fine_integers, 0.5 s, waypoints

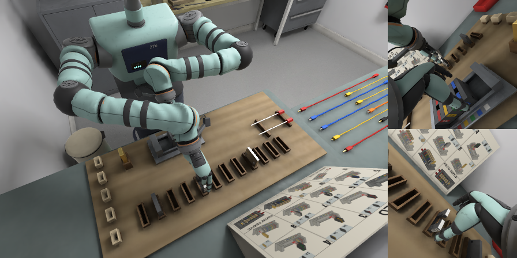R 674 -26 96, 0 0 -100, 100 0 0, 53, tips 12 -5 104, 12 83 105, 5 36 62. L 481 -43 102, 1 -3 -100, -100 0 -1, 50, tips 12 3 105, 12 -81 106, 5 -37 56. Camera 864 -145 646, -53 26 -81, 45 89 -1
67437,-2572,9588,22247,22156,-48,5254,1238,-530,10444,1215,8342,10528,536,3627,6242,48051,-4328,10190,22092,-22091,393,4968,1242,332,10493,1208,-8141,10592,544,-3650,5588

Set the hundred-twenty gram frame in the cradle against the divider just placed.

67440,-2518,9292,22235,22166,2,5321,1247,-619,10437,1220,8346,10527,537,3614,6256,51015,5138,13079,22106,-22100,251,5244,1252,571,10465,1218,-8384,10594,544,-3623,6223
